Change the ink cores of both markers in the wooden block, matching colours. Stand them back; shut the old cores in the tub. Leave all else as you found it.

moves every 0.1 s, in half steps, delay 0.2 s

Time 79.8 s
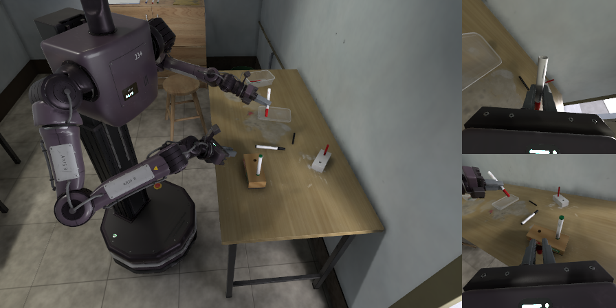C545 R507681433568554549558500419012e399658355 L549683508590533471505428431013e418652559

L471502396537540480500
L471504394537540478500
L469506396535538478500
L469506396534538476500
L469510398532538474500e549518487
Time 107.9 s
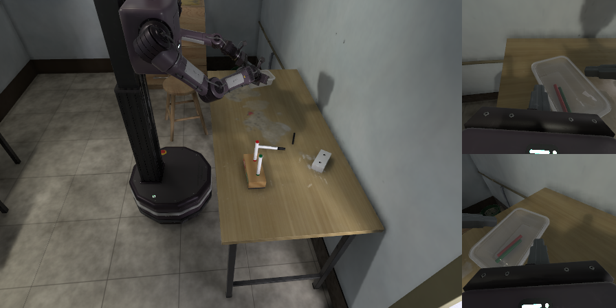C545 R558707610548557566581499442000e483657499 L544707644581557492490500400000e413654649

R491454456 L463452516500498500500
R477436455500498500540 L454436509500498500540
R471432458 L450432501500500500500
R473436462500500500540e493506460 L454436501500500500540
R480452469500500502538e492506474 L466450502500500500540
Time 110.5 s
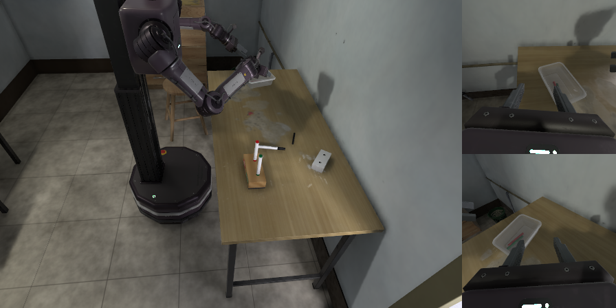C545 R552686594546557568582500443060e482660480 L529686649582557493491500400060e397644650

done
